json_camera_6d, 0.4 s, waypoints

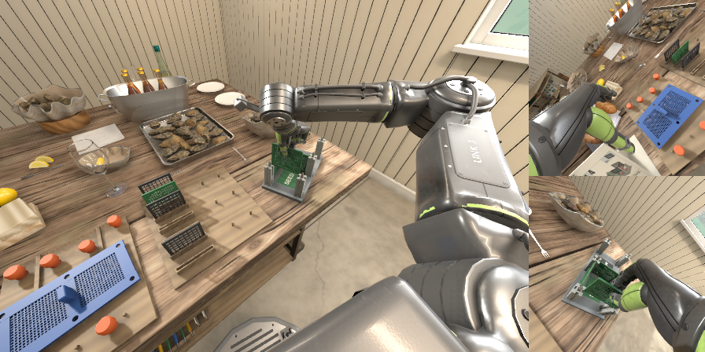R 67 -78 576, 3 68 73, 49 -65 58, 0, tips 15 38 124, 22 52 125, 5 52 125, -10 43 56, -22 42 51. L -514 123 191, 0 70 71, 42 65 -64, 96, tips 15 12 123, 21 -106 124, 4 -106 125, -13 -107 122, -28 -104 102. Base. Camera 546, 0 -71 -71
{"right": {"position": [0.067, -0.078, 0.576], "rotation": [-0.873, -0.341, 0.348, 0.486, -0.651, 0.582], "gripper": 0.000, "thumb": [0.015, 0.038, 0.124], "index": [0.022, 0.052, 0.125], "middle": [0.005, 0.052, 0.125], "ring": [-0.010, 0.043, 0.056], "little": [-0.022, 0.042, 0.051]}, "left": {"position": [-0.514, 0.123, 0.191], "rotation": [0.908, -0.301, 0.292, 0.419, 0.647, -0.637], "gripper": 0.096, "thumb": [0.015, 0.012, 0.123], "index": [0.021, -0.106, 0.124], "middle": [0.004, -0.106, 0.125], "ring": [-0.013, -0.107, 0.122], "little": [-0.028, -0.104, 0.102]}, "base": [0.000, 0.000, 0.000]}

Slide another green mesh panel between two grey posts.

{"right": {"position": [0.068, -0.067, 0.588], "rotation": [-0.872, -0.343, 0.351, 0.490, -0.633, 0.600], "gripper": 0.000, "thumb": [0.017, 0.056, 0.117], "index": [0.020, 0.041, 0.121], "middle": [0.005, 0.045, 0.121], "ring": [-0.011, 0.042, 0.056], "little": [-0.021, 0.042, 0.051]}, "left": {"position": [-0.514, 0.123, 0.191], "rotation": [0.908, -0.300, 0.292, 0.419, 0.648, -0.636], "gripper": 0.096, "thumb": [0.015, 0.012, 0.123], "index": [0.021, -0.106, 0.124], "middle": [0.004, -0.106, 0.125], "ring": [-0.013, -0.107, 0.122], "little": [-0.028, -0.104, 0.102]}, "base": [0.000, 0.000, 0.000]}
